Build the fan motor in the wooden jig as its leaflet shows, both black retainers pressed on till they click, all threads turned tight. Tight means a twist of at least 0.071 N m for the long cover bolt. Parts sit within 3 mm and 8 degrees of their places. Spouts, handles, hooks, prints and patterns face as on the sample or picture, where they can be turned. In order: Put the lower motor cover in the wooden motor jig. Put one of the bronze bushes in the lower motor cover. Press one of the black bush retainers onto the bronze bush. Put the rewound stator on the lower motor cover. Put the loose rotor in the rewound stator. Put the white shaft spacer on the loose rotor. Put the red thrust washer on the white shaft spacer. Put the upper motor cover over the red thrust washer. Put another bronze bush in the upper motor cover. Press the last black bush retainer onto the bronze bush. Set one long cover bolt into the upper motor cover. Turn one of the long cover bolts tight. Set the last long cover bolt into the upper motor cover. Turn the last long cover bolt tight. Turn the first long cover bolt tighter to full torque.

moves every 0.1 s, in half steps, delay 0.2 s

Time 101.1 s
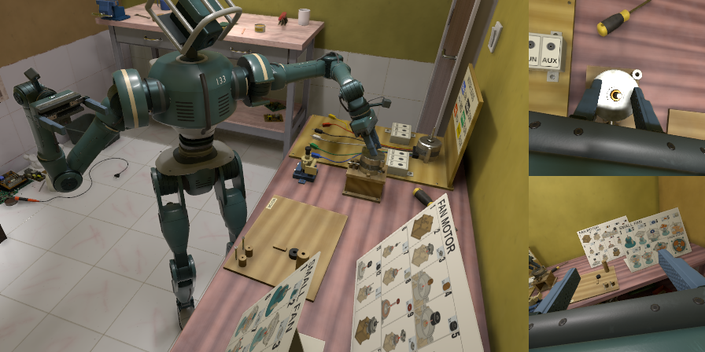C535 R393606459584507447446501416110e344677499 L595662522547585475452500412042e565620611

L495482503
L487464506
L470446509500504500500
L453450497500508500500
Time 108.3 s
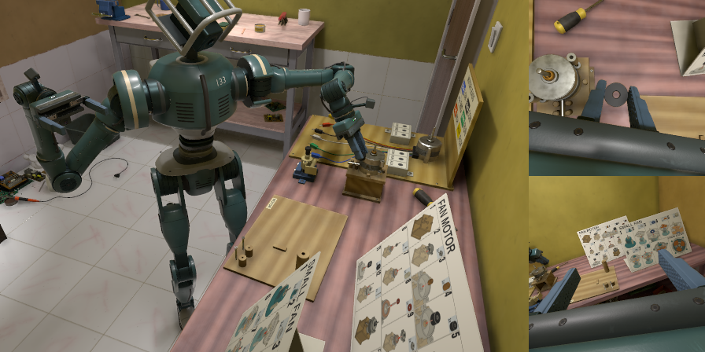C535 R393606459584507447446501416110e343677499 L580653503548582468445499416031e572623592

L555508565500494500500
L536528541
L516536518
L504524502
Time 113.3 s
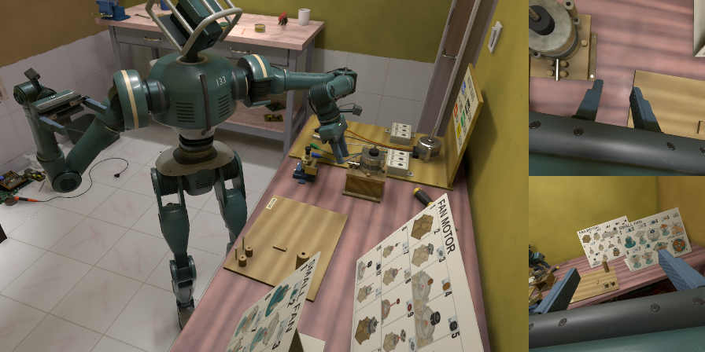C535 R393606459584507446446501416110e343677499 L562661502538590480453500412039e573626583

L416522430506500513500
L418522431506500513500
L418522431506502513500e471492405
L420522433505502511500e466484413
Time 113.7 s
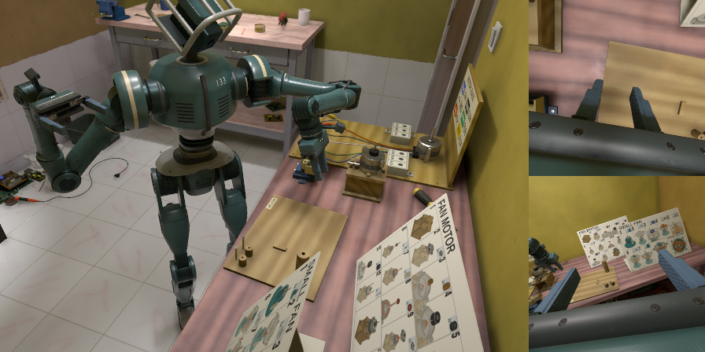C535 R393606459584507446446501416110e343677498 L544666487530594484453500412039e571628558

L418518431505500511500e455502410
L418520431506500513500e447514413
L418522431506500513500e445510421
L420522433505500511500
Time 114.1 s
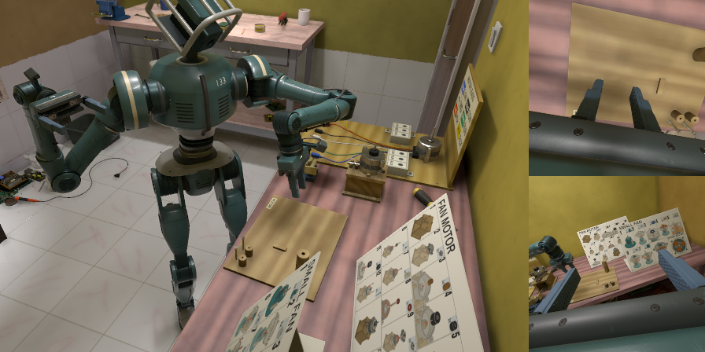C535 R393605459584507446446501416110e343677498 L526670471521597489453500412039e563627536

L418520431505500511500
L420520433506500513500
L417520432506500513500
L418520431505500511500
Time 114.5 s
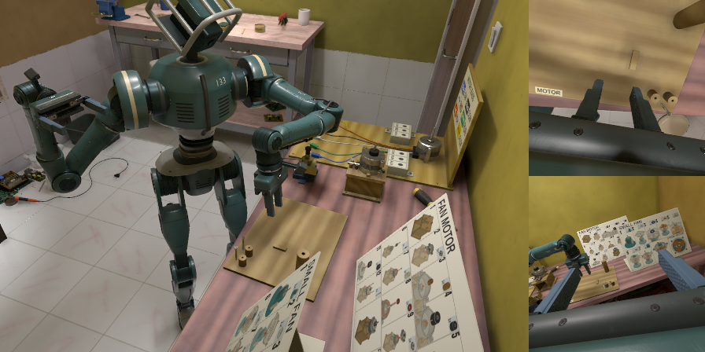C535 R393606459584507446446501416110e343677498 L506676454511599495453501412039e545630515

L421520431505502511500
L428518439503502512500
L444514453501500509500
L465508468500500504500
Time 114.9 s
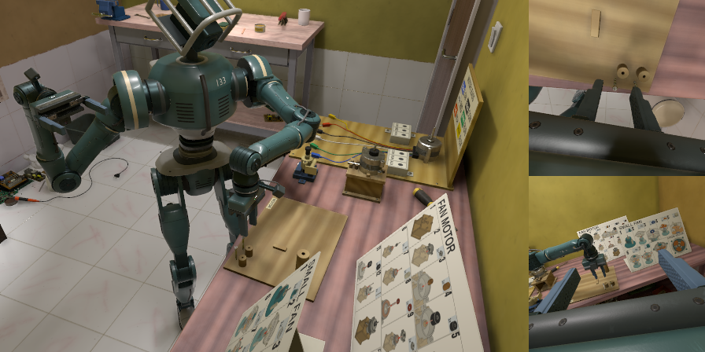C535 R393606459584507446446501416110e343677498 L488680440502600499453501412039e526631504

L486502485
L498500497
hold
hold
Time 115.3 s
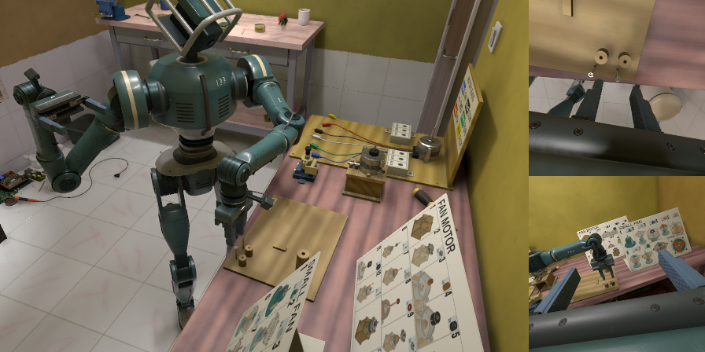C535 R393606459584507446446501416110e343677499 L483681435500600500453500412039e519631501

L501514497501500502480
L502528496
L503532498
L502528499
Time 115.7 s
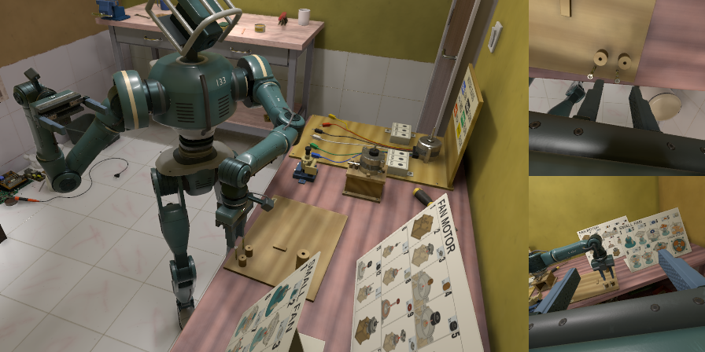C535 R393606459584507446446501416110e343677498 L484683435500600500453500412032e519631501

L502520499
L500514500
L500508500
hold
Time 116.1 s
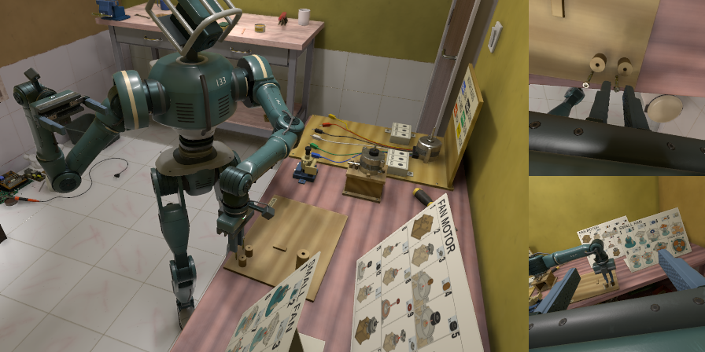C535 R393606459584507446446501416110e343677498 L484689435500600500453500412019e518634502

hold
L498500501500500500490
hold
L500500500
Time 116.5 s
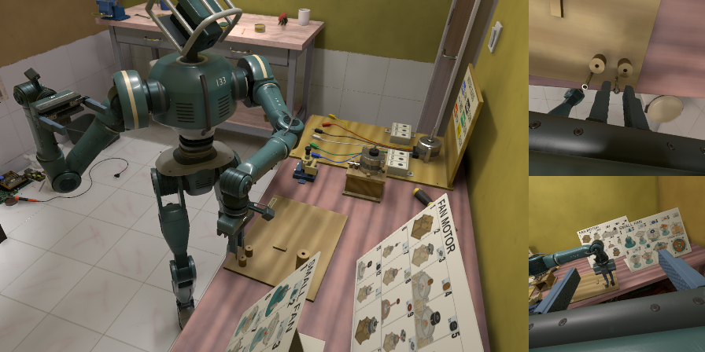C535 R393606459584507446446501416110e343677498 L484689435500600500453500412017e518635502

hold
L500496500
L500480500
L500460500500498500500
L504438502500492500500
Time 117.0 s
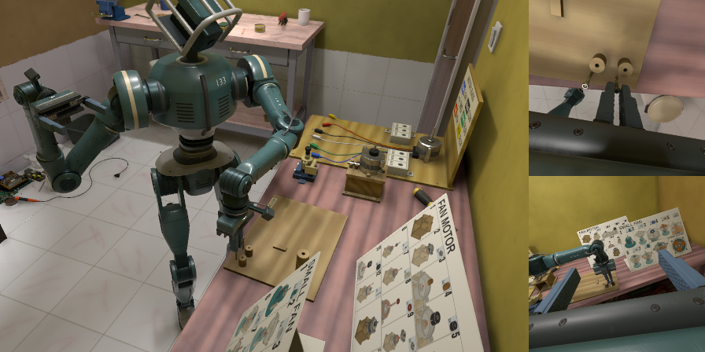C535 R393606459584507447446501416110e343677498 L484688435500600500453500412008e518634501

L511426507500486500500
L536440523500476500500
L561462540500468500500
L573478548500464500500
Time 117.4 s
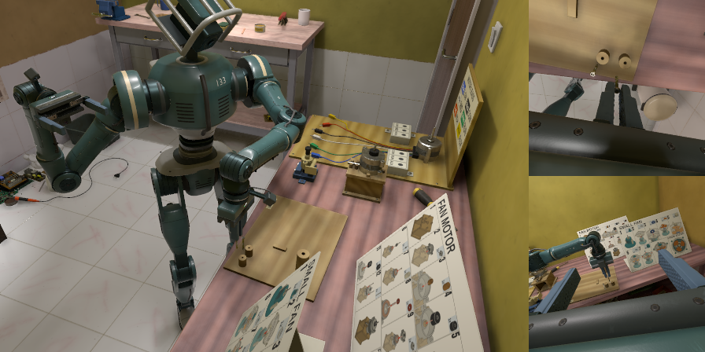C535 R393606459584507447446501416110e343677499 L486675436500600500460500408008e523628503

L573484551503464501500
L571484549503464501500
L572484547500464500500
L573486548500466500500e566484553
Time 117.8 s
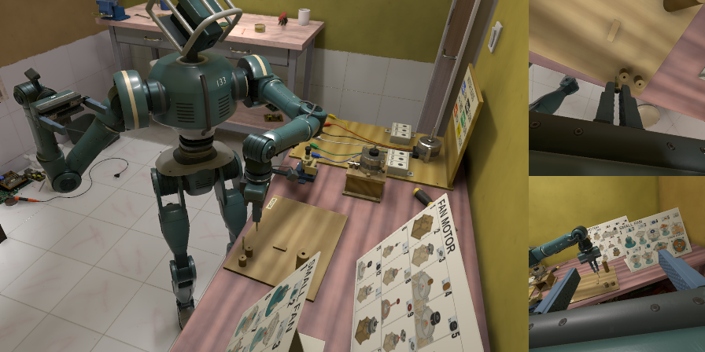C535 R393606459584507447446501416110e343677499 L500670445500600500483500401008e537628509

L571486549500466500500
L570484548500464500500
L572484547503464501500
L573484548503464501500e548480562
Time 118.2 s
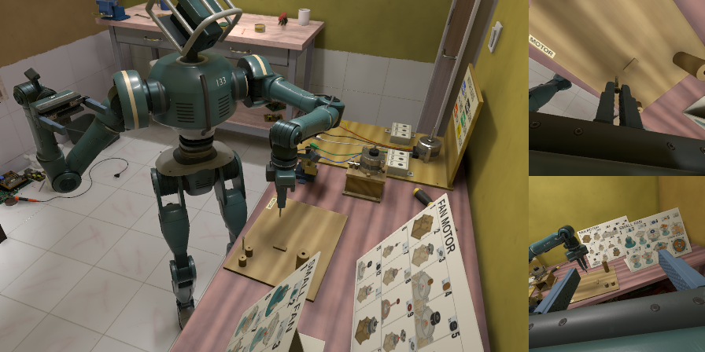C535 R393606459584507447446501416110e343677499 L516667456500600499511499401008e552626521

L571484549500466500500e542476563
L573484548500466500500e538486561
L570486548502466499500e532494562
L573484548502464499500
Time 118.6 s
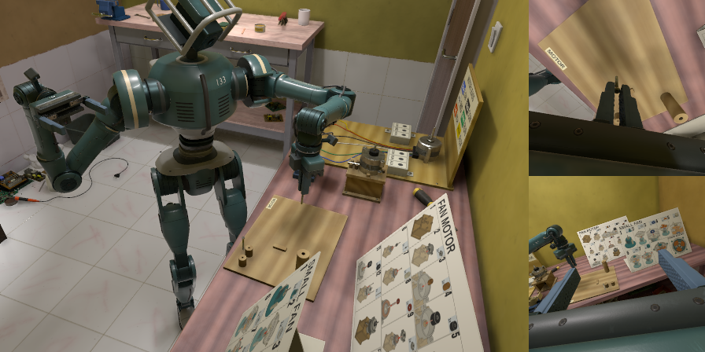C535 R393606459584507447446501416110e344677499 L532663467500600499538499407008e562623535

L573484548500464500500
L572482547500466500500
L571486549500466500500
L570486548500466500500
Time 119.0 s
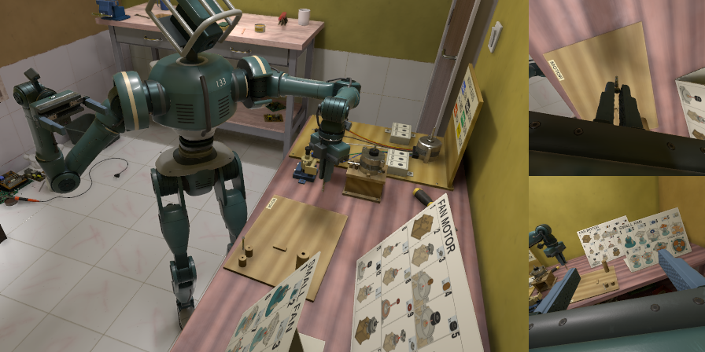C535 R393606459584507447446501416110e343677498 L548659478500600499561499421008e569622548

L573484548502464499500
L572484547502464499500
L573484548500464500500
L574484550500464500500
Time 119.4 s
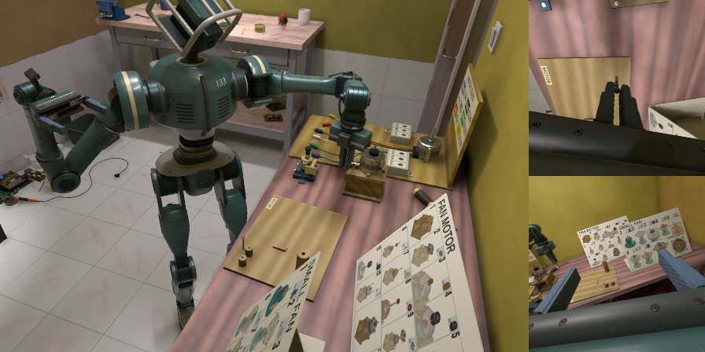C535 R393606459584507447446501416110e343677498 L566656490500600500582499443008e573621563

L573484548500466500500
L570486548500466500500
L570488548500464500500
L568492544500466500500e500492531
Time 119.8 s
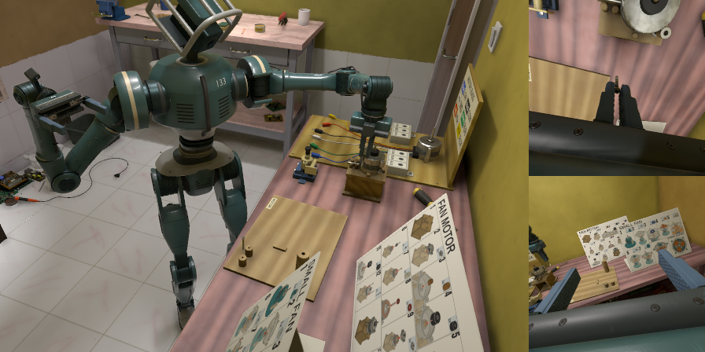C535 R393606459584507447446501416110e343677498 L580653500500600499593500464008e573621571

L561496540502472499500
L544506529502478499500
L525514517500484500500
L511510507
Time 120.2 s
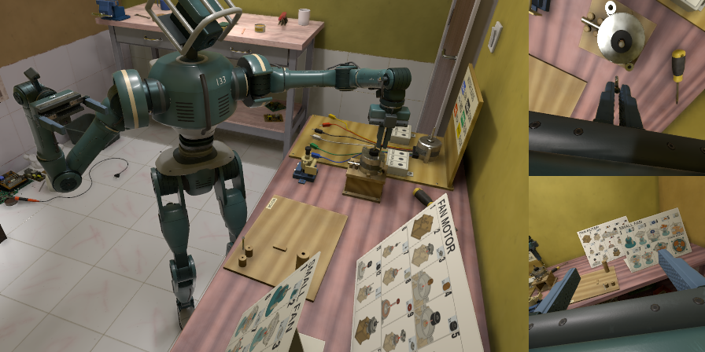C535 R393605459584507447446502416110e344677499 L595650510500600500599500489008e573619578

hold
hold
L500504500502500499500
L501508502
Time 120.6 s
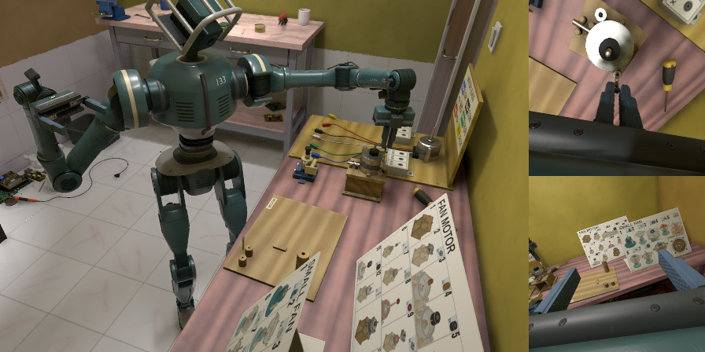C535 R393606459584507446446502416110e344677499 L599652512500600500600500496008e573620579

L500512500
L500516500
L500520500
L498522501
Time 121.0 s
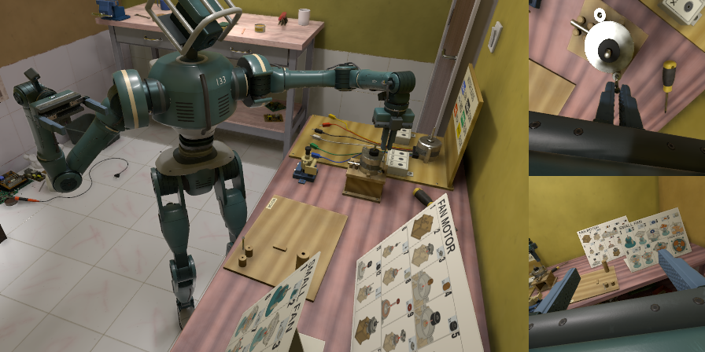C535 R393606459584507447446501416110e344677499 L599654513501600500600499496008e573621580

L498524501
L499526498
L499524498
L497522499
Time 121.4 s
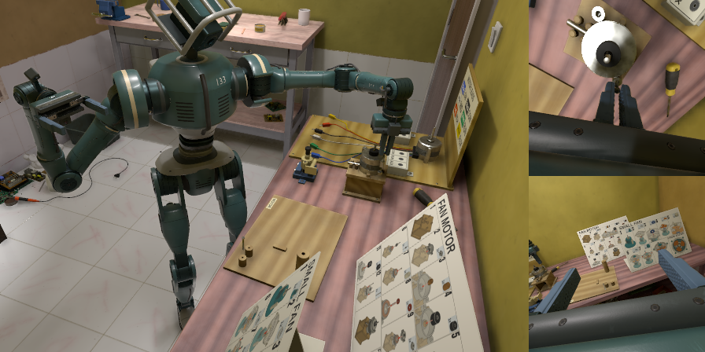C535 R393606459584507447446501416110e344677499 L598660513501600501600499496008e573622581

L498518501
L500510500
L502506499
L500506500
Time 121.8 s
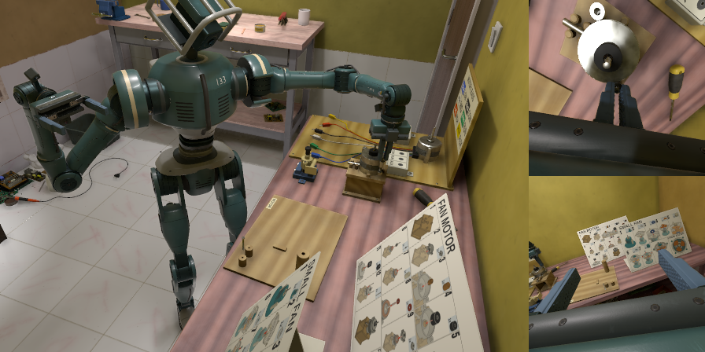C535 R393606459584507447446501416110e344677499 L598664513501600501600499496008e573623582

hold
hold
L500504500500544500497
L500504500500590500500
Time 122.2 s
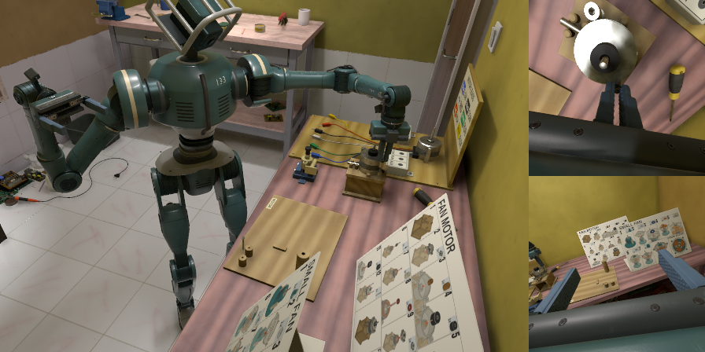C535 R393606459584507446446501416110e344677499 L598665513501600500600499496008e573623582

L498502501502608499500
L498502501502608499500
L500502500500608500500
L500502500500608500500
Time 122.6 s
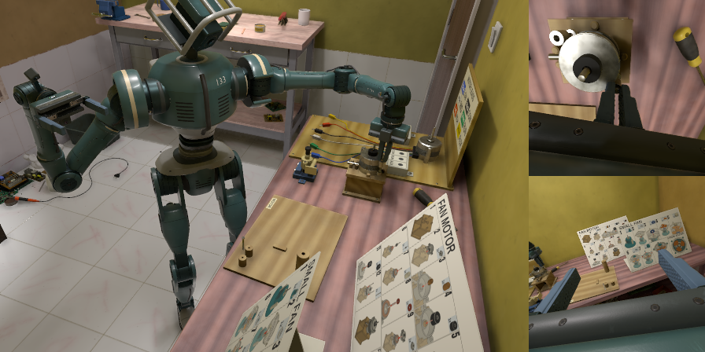C535 R393606459584507446446501416110e344677499 L598665513501600500578500437007e573624582

Re499500498 L500502500501606497500e499494503
L500502500501608497500
L501502502502608499500
L501502502500608500500
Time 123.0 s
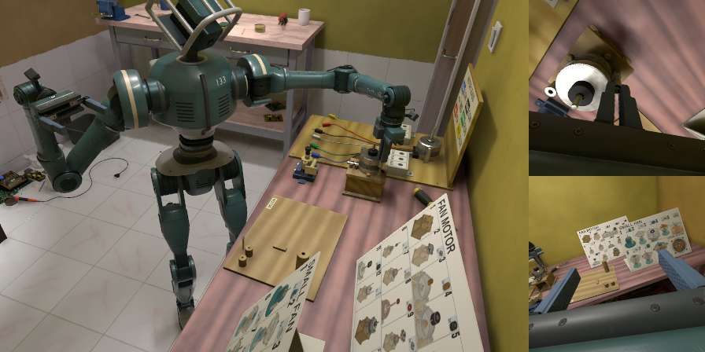C535 R393606459584507446446501416110e344677499 L598665512501600500507500400007e573623582

L501502502500608500500
L501502502502608499500
L500502500502608499500
L500502500502608499500
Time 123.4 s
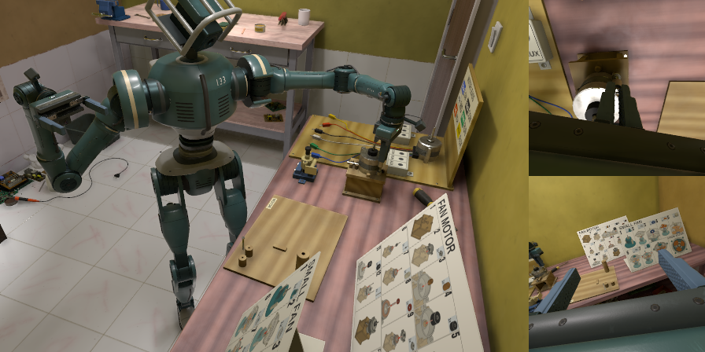C535 R393606459584507446446501416110e344677499 L598665512501600500432500427007e573623582

L501502502502608499500
Re499500498 L501502502500608500500e499494503
L501502502499606498500
L501502502501608497500
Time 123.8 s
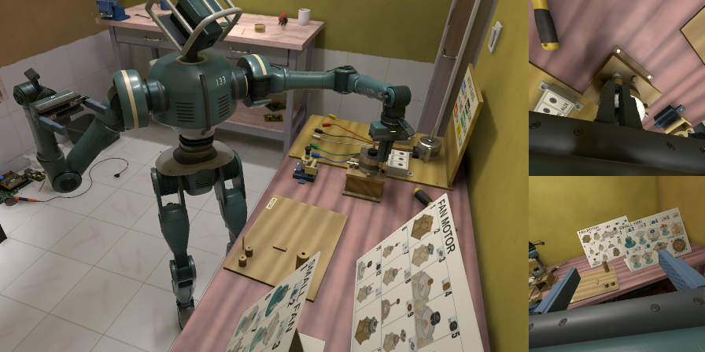C535 R393606459584507446446501416110e344677499 L598665512500600500401500510007e573623582

L500502500502608499500
L500502500502610499500
L500502500500608500500
L500502500500608500500
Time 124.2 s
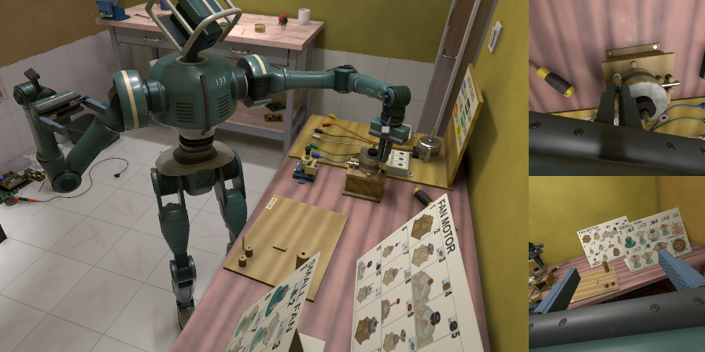C535 R393606459584507447446501416110e343677498 L598665513501600500440500580007e573623582

L502502499502608499500
L502502499502608499500
Re500500500 L502502499500608500500e499494503
L500502500500606500500
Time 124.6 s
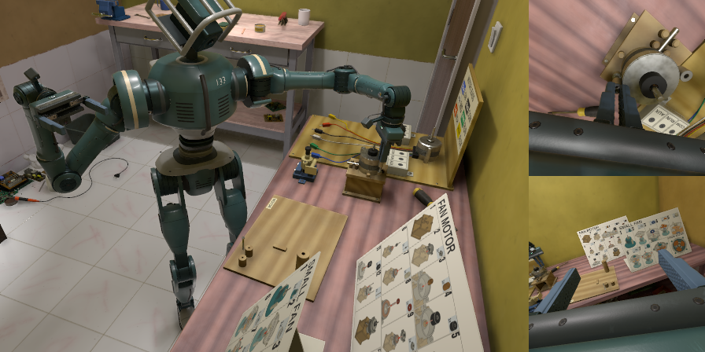C535 R393606459584507446446501416110e343677498 L598665513501600501507499600007e573624582

L500502500499608498500
L500502500501602497500
L500502500502562499500
L500502500500522500500
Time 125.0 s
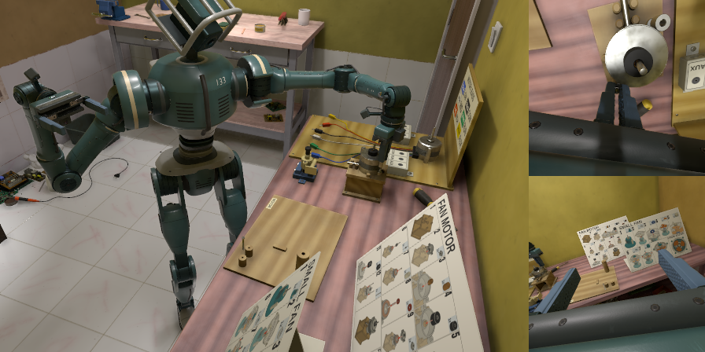C535 R393606459584507447446501416110e343677498 L598665513501600500578499563007e573623582

L500502500500504500500
hold
L500502500500490500506
L500502500500452500500
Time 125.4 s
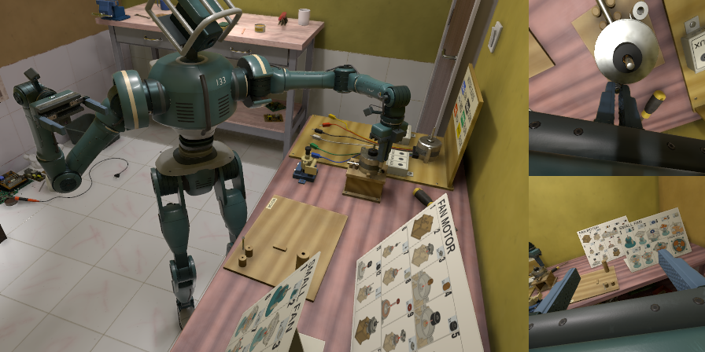C535 R393606459584507446446501416110e343677498 L598665513501600500588499548007e573623582

L500500500500412500500
L500498500498394501500
L500498500498392501500
L502500499498392501500e502496499
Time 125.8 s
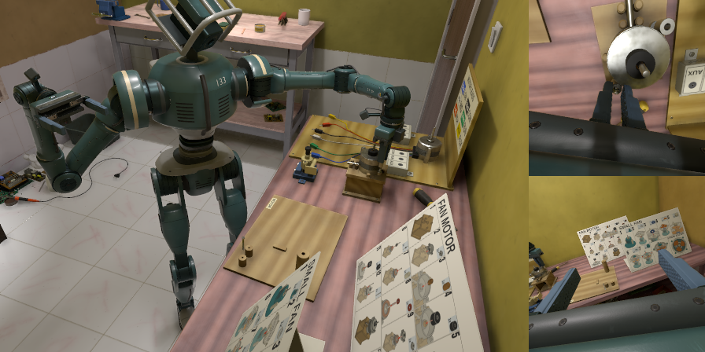C535 R393606459584507446446501416110e343677498 L598665513501600500549499587013e573623582

L502500499501392502500
L500500500501390502500
L499500498498392501500
L499500498498392501500
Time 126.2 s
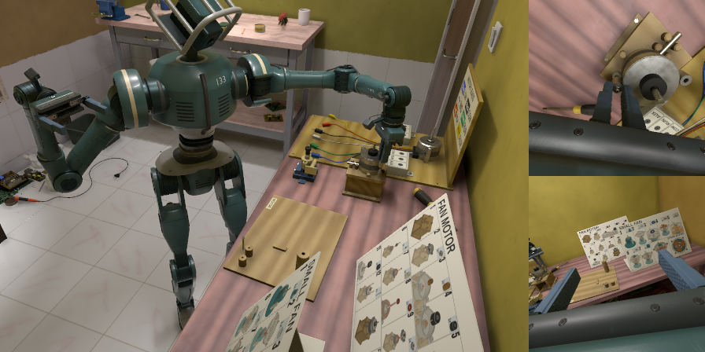C535 R393606459584507447446501416110e344677499 L598665513500600501479499598013e573623582

L500500500500390500500
L500500500500390500500
Re499500498 L500500500500390500500e499494503
L500500500500390500500
